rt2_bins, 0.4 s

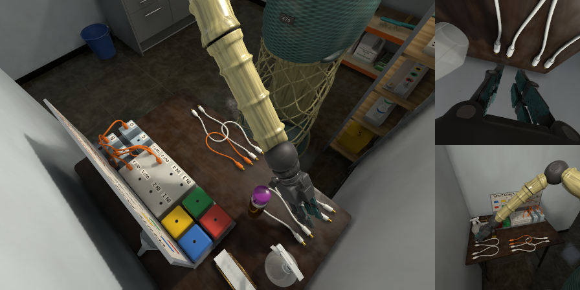R 672 429 108, 11 69 -72, -99 17 1, 27. Base. Camera 951 336 801, -36 -35 -86, -65 76 -4

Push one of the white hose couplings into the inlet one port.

0 129 130 107 130 128 125 194 128 128 128
